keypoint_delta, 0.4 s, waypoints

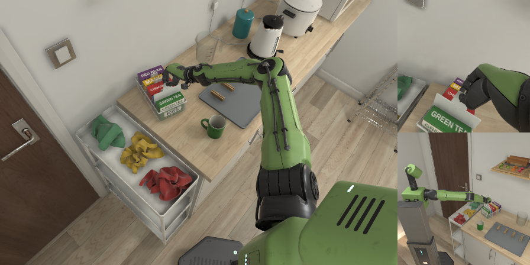R -49 847 746, -34 94 6, -61 -26 75, 0, tips 17 45 121, 21 59 124, 4 56 123, -10 40 66. Base. Camera 1049, 9 85 51, 100 -10 0

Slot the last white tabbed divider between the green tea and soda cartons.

R500504501503501496497499503t502512495i500494498m501495498r500500500 B500500499
